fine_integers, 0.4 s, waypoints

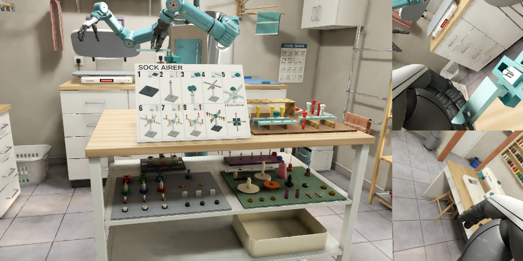R 389 -551 1240, 0 0 -100, 100 0 0, 96, tips 15 -12 123, 21 106 124, 4 106 125. L 509 123 1198, 26 -10 -96, 39 92 1, 19, tips 14 -29 124, 24 -63 125, 6 -64 125. Base. Camera 1560 1115 1208, -78 -56 -27, -59 81 2
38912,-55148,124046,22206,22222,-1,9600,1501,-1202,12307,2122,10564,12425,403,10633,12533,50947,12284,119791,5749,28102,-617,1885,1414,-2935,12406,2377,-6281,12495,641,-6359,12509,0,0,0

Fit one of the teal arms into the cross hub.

38907,-55151,124045,22206,22223,1,9600,1500,-1198,12309,2123,10560,12426,403,10630,12534,51012,12157,119341,5329,28045,-776,405,1714,-4535,11906,2293,-5605,12334,564,-5597,12217,1,-3,0
